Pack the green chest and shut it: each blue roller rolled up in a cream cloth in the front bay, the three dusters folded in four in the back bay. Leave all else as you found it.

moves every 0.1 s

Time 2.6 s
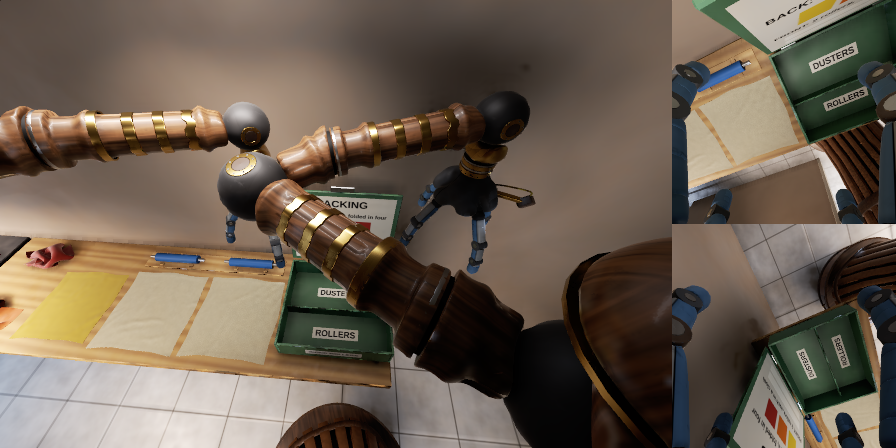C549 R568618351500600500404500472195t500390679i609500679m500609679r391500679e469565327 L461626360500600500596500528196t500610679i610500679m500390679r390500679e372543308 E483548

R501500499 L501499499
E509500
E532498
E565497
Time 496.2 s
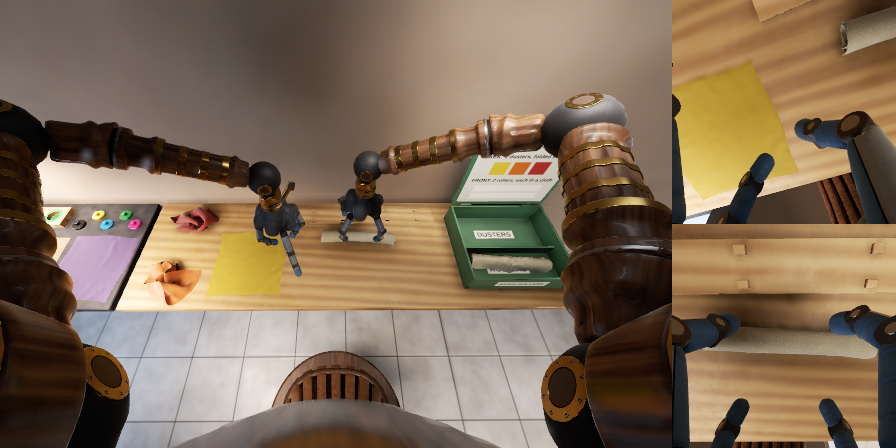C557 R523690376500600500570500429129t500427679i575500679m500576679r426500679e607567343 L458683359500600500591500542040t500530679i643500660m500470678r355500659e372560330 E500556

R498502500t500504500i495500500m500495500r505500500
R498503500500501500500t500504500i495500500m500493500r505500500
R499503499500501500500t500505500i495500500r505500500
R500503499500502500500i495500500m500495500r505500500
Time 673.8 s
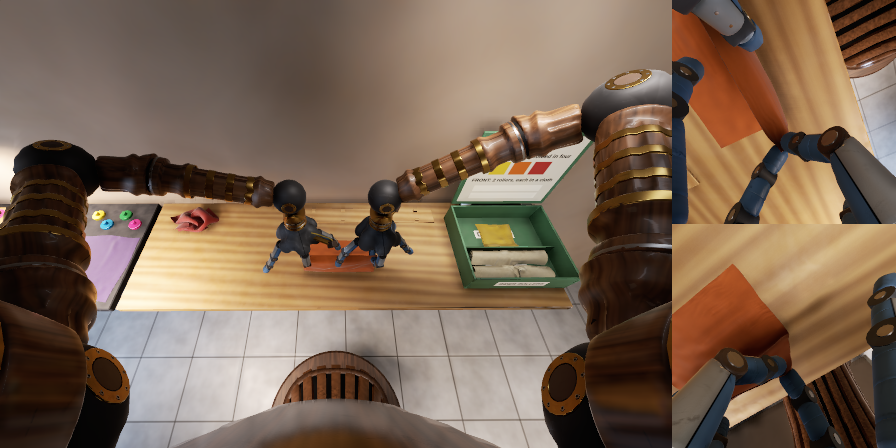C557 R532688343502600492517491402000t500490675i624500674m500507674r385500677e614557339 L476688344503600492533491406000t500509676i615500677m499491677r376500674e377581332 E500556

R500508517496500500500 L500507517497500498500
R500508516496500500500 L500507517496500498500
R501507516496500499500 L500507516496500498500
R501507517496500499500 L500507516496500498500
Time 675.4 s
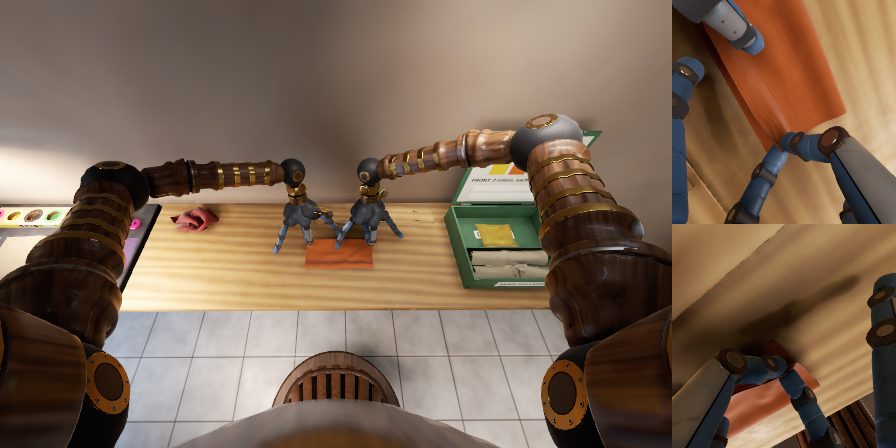C557 R532706369506595468516467407000t500490675i624500674m500507674r385500677e599578345 L476706369511594469532467411000t500509676i615500677m499491677r376500674e390597335 E500556

R500504503499500500500 L500504503499500499500
hold
R501499499500500500500
hold
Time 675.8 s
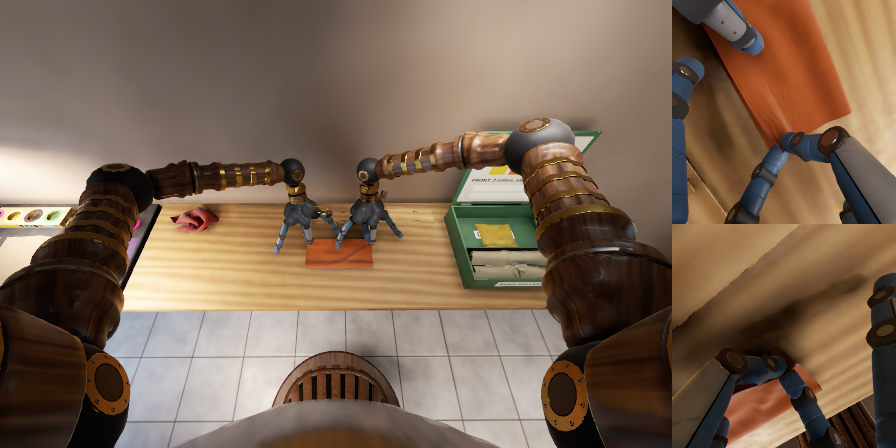C557 R532708370506594467516466407000t500490675i624500674m500507674r385500677e598580345 L476708370512594468531466411000t500509676i615500677m499491677r376500674e391598335 E500556

hold
hold
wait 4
R500499499502500500500t500508495m500488492 L501499500502500501500t500490494m501517489
R500499500505500501500t500505498m500493496 L501499500505500502500t500492495m501514491r494500496
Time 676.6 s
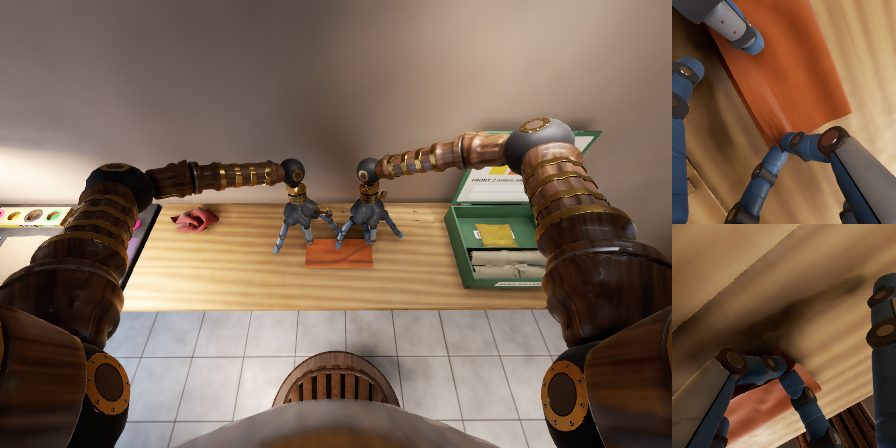C557 R532708370506594467516467407000t500490675i624500674m500507674r385500677e598580345 L476708370512594469532467411000t500509676i615500677m499491677r376500674e391597335 E500556

R500498501506500501500t500502499m500497498 L500499501506500502500t500495497i508500496m501510494
R500498502506500501500t500501499m500498499 L500499501506500502500t500501500i517500491m501501499r488500492
R499499502506500501500t500499500m500501500r492500497 L499499501506500502500t500506502i526500484m501494502r481500486
R499499502507500502500t500496502i513500491m500506503r483500491 L499499501506500502500t500507502i518500489m502493502r485500488
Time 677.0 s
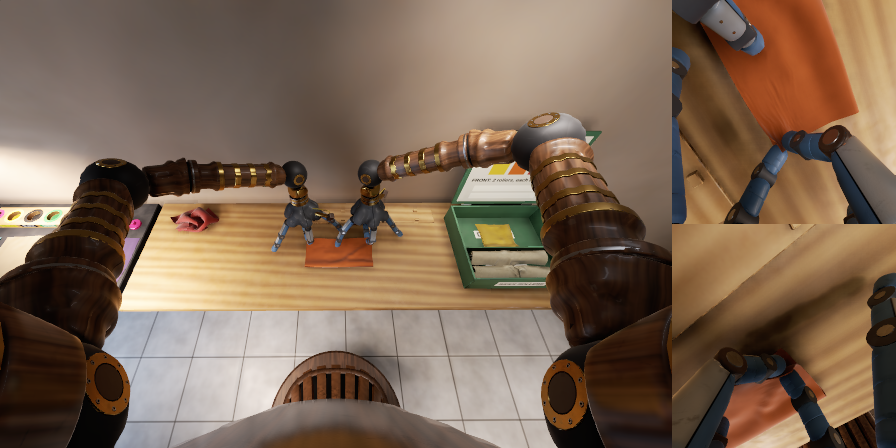C557 R531708372505597476516476404000t500489676i624500674m500508674r383500676e600577345 L476708372509597478532476408002t500511677i631500669m499490677r366500668e390595336 E500556

R500500502507500501500t500494502i521500485m500510504r478500487 L499500502506500503500t500508502i514500490m501491502r492500493
R500500502507500501500t500493502i518500487m500510504r480500486 L500500502507500503500t500504501i508500494m501495501r495500496
R500501502508500502500t500494501m500508502r486500489 L500501502508500503500t500504500m500495500r496500497
R500502502508500502500i505500496r491500493 L499501502507500502500t500502500m500497500
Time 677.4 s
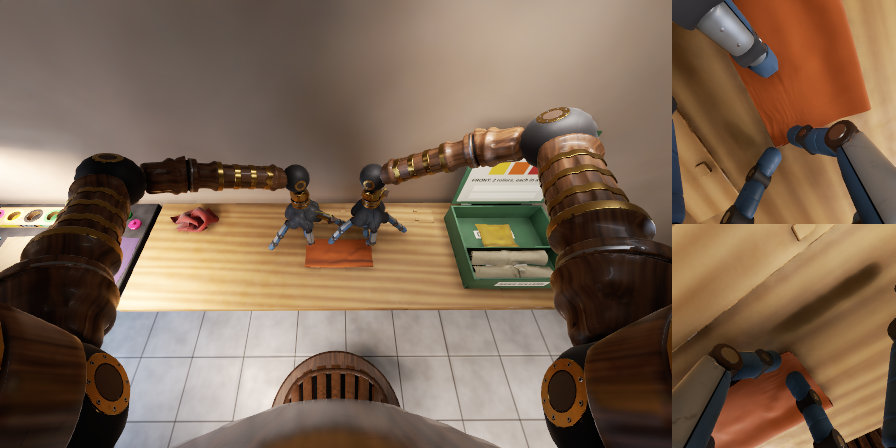C557 R531708373503599487517487402017t500481678i642500661m500518678r360500662e603574344 L475708373504599488533487407018t500519679i645500659m500482679r360500663e390592336 E500556

R500502502508500501500t500496500i504500496m500505500 L500501503507500502500t500504500m500495500r495500496
R500501502507500501500r497500498 L500500503507500503500m500497500r496500496
R500499504506500501500t500497500i503500497m500504500 L500500504506500502500t500503500m500497500
R500499505505500501500t500497501i503500497m500503501 L500499505505500501500t500502500m500497501r496500496
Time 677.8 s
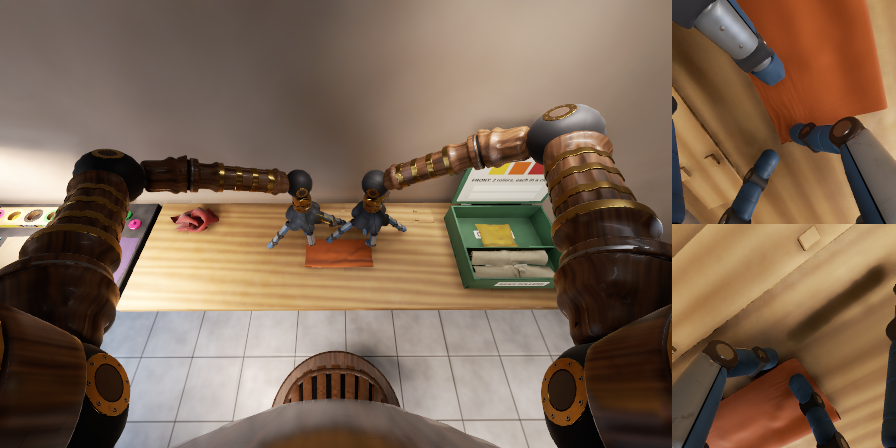C557 R531709375501600497517497401025t500477678i642500661m500522678r354500658e604572344 L475709376501600498534497406025t500523679i645500659m500478678r358500661e390591337 E500556

R500499506504500501500 L500499506504500501500t500502500
R500499505504500501500t500498500m500502500 L500499506504500502500t500502500m500497500r495500496
R500498505504500501500i503500497 L500499505503500502500t500502500r495500496
R500498505503500501500t500498500m500502500 L500498505503500501500t500502500m500498500r497500497
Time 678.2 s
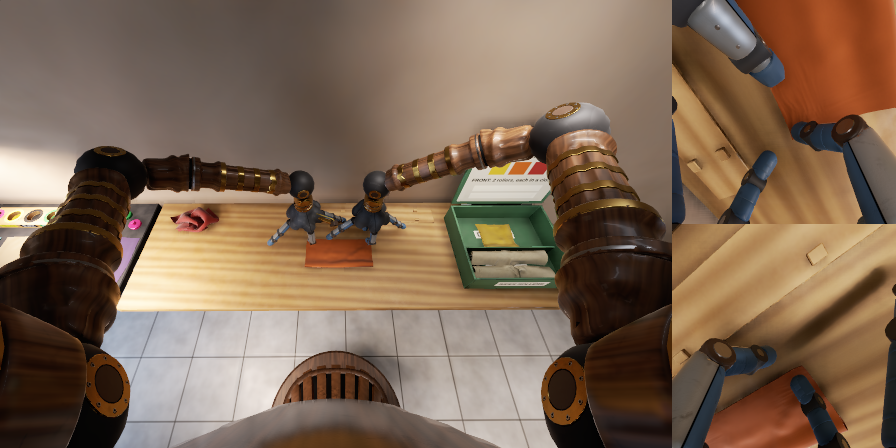C557 R531709379500600503517503401030t500475679i641500662m500525679r354500658e605571343 L475709379499600503534503406031t500525679i645500659m500475679r355500658e392590338 E500556

R500496504502500500500t500497500i503500497m500503500 L499496504t500502500m500498500
R499493503t500497500i503500497m500503500 L499493503501500500500t500503500m500497500r499500499
R499489503t500497500i503500497m500504500 L499489502r497500497
R500487503i503500497 L499487501t500502500m500497500
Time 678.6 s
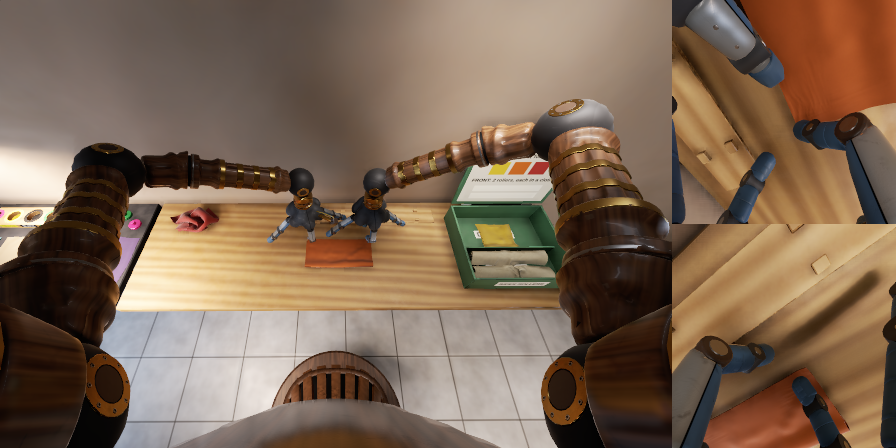C557 R531706381500600505517505402037t500472679i640500663m500528679r354500658e605570343 L475706381499600505534505406036t500528679i645500659m500472679r356500660e391588338 E500556

R500488502t500497500i503500497m500504500 L499487501t500502500
R499490501i503500497 L500490500
R500494500t500498500 L500494500
Ri505500496
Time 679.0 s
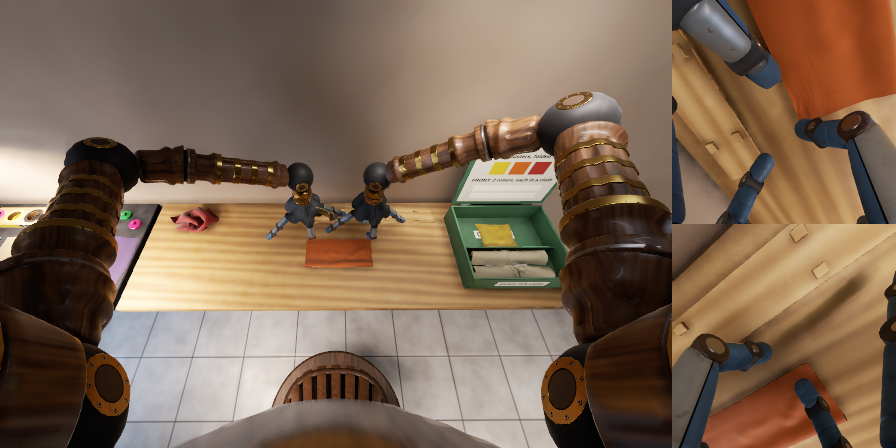C557 R531702382500600505517505402043t500469679i637500665m500531679r354500658e606567343 L475702381499600505534505406040t500530679i645500659m500470679r356500660e390585339 E500556

hold
hold
R499499497500498500500t500497500i505500496m500503500 L494496498
R498498495499495500500i505500496 L487492497499500500500t500501500m500499500
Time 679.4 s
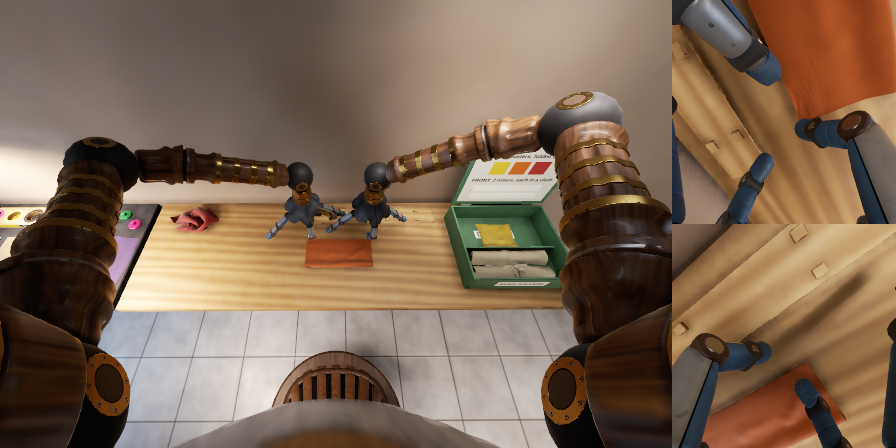C557 R531702381499600505518505402045t500468679i642500661m500532679r354500658e606567343 L474701381499600505534505406040t500530679i645500659m500470679r356500660e389584338 E500556

R497497494499494500500t500495500m500505500 L481489497
R497497493499495500500t500497500m500503500 L478487497499500499500t500501500
R497498492499495499500t500495500m500505500 L475486497498500499500m500499500e480495489
R497498492499494499500t500497500i502500498m500503500 L473485497t500501500m500499500
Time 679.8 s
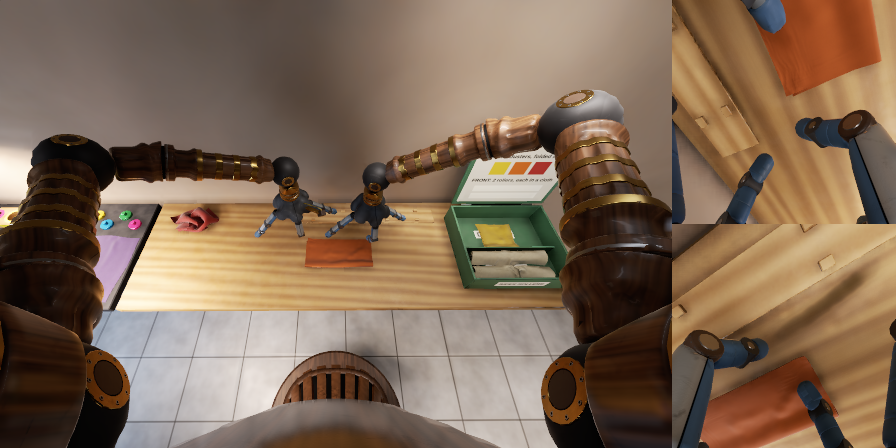C557 R530701379500600503526503404054t500463679i644500659m500537679r354500658e605566344 L464696381500600503534503406042t500531679i645500659m500469679r356500660e381580334 E500556

R496498492498494500500t500495500m500505500 L472485496m500499500
R496498491498495500500t500498500 L472484496499500500500t500501500m500499500
R496498492499495499500t500495500i503500497m500506500 L473485496498500500500m500499500
R496498493499494499500t500498500m500503500 L474487497498500500500
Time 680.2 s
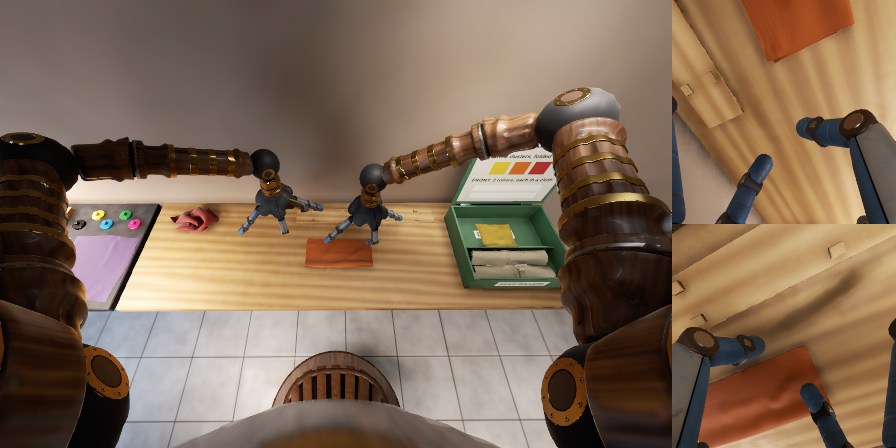C557 R528701376500600501534501406064t500458679i644500660m500542679r354500658e604565344 L452690379500600501534501406044t500532679i645500659m500468679r356500660e371575329 E500556

R495499493499492500500t500494500m500505500 L474488497
R494500493500491500500t500497500m500503500 L475488497t500501500m500499500
R494500493500490500500t500494500m500506500 L476489497
R494499493500489500500t500498500m500503500 L475489496
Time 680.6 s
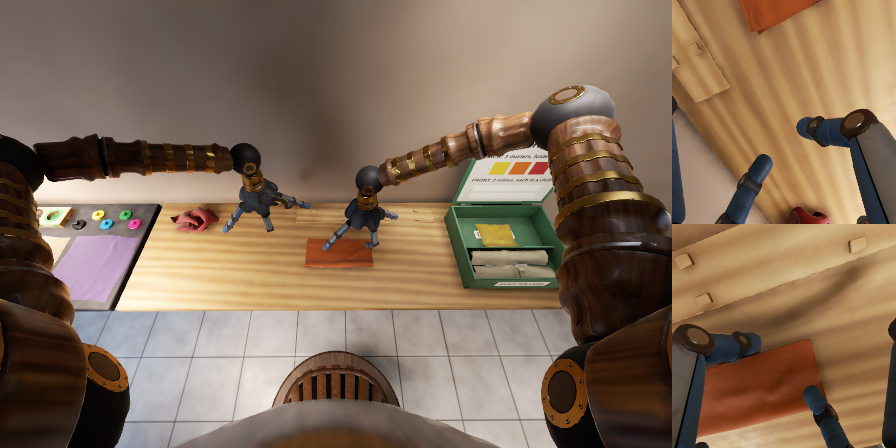C557 R525701373501600500547500412074t500453679i644500660m500547679r354500658e602565345 L441685378500600501533500406046t500533679i645500659m500468679r356500660e364570323 E500556

R494499493500489500500t500495500m500506500 L475489496
R493499493500489500500t500498500m500503500 L475489496
R493500493500489500500t500494500m500506500 L474489497
R492500493500489501500t500497500m500502500 L474490497t500501500m500499500
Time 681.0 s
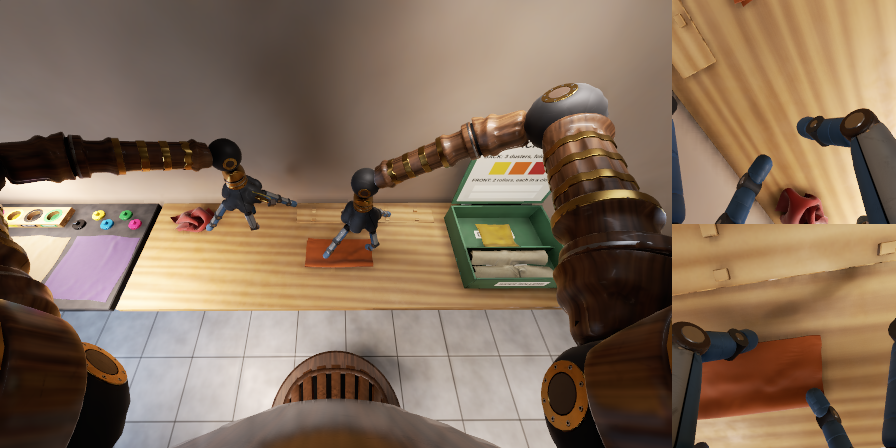C557 R522701371501600500561500421084t500448679i644500660m500552679r354500658e600565346 L429680377500600501533501406046t500533679i645500659m500467679r356500660e357565316 E500556

R492500492500490501500t500494500m500505500 L476490496e488497486
R492499492500490500500t500498500m500503500 L476490496
R493499493500489500500t500495500m500506500 L475490496500500500500
R493500494500489500500t500498500m500503500 L475490497m500499500
